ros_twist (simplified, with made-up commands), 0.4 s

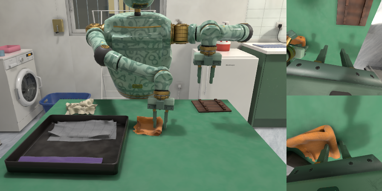R 503 132 16, 23 -2 -97, 10 99 0, 34. L 401 328 192, 0 0 -100, 5 100 0, 41. Base. Camera 1358 122 479, -93 -7 -36, -7 100 -1

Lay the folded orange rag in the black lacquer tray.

right_twist: {linear: {x: -0.002, y: -0.017, z: 0.000}, angular: {x: 0.00, y: 0.00, z: 0.00}}
right_gripper: {position: 0.023}
left_twist: {linear: {x: 0.000, y: 0.000, z: 0.000}, angular: {x: 0.00, y: 0.00, z: 0.00}}
left_gripper: {position: 0.041}
cmd_vel: {linear: {x: 0.000, y: 0.000}, angular: {z: 0.000}}
